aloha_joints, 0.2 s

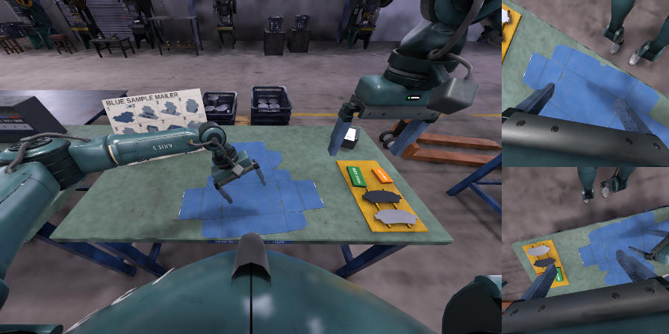R joints 125 55 -99 119 -63 98 -116, 356 -216 382, 0 0 -100, 0 100 0, 110. L joints 77 30 -90 97 -85 67 -98, 427 16 151, -13 -39 -91, -34 88 -33, 110. Torso joints 476. Base. Head 0 46. Camera 110 0 585, 70 0 -72, 0 -100 0
[1.349, 0.523, -1.569, 1.696, -1.483, 1.168, -1.711, 1.00, 2.188, 0.969, -1.731, 2.074, -1.097, 1.712, -2.031, 1.00, 0.476, 0.000, 0.000, 0.000, 0.001, 0.802]

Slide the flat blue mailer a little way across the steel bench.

[1.340, 0.515, -1.561, 1.684, -1.640, 1.294, -1.813, 1.00, 2.188, 0.969, -1.731, 2.074, -1.098, 1.712, -2.031, 1.00, 0.476, 0.000, 0.000, 0.000, 0.001, 0.801]
